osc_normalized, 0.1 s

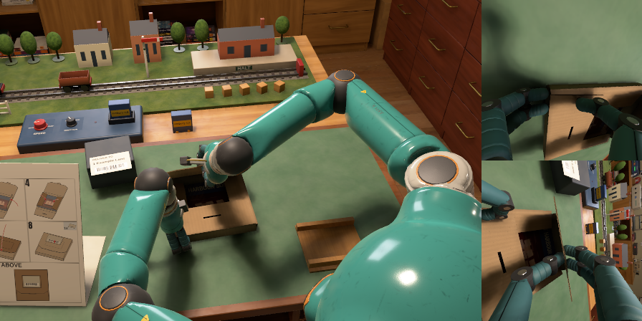R 578 -226 130, 62 -37 -69, 44 -57 70, 0, tips 0 -2 143, 12 9 145, -12 11 145. L 572 -108 16, 8 -33 -94, 75 -61 27, 36, tips 0 27 127, 12 -26 130, -12 -26 130. Base. Camera 7 483 920, 42 -64 -65, -83 -55 0

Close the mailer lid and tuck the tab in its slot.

[-0.019, 0.015, -0.017, -0.032, -0.041, -0.011, 1.00, 0.000, 0.000, 0.000, 0.000, 0.000, 0.000, 0.000, 0.000, 0.000, 0.000, 0.000, 0.000, 0.000, 0.000, 0.000, 0.67, 0.000, 0.000, 0.000, 0.000, 0.000, 0.000, 0.000, 0.000, 0.000, 0.000, 0.000, 0.000]
